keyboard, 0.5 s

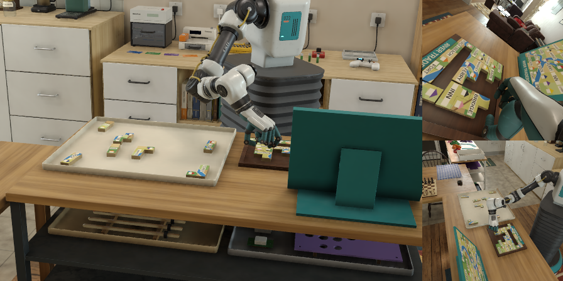R 177 660 1707, 1 100 0, 95 -1 -32, 22, tips 17 21 107, 17 73 108, 6 44 74, -10 41 65, -22 40 58. Base. Camera 708, 1 35 94, 100 -3 0

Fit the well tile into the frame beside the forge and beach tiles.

> a71 r3 s14 e33 ring 0 -1 2
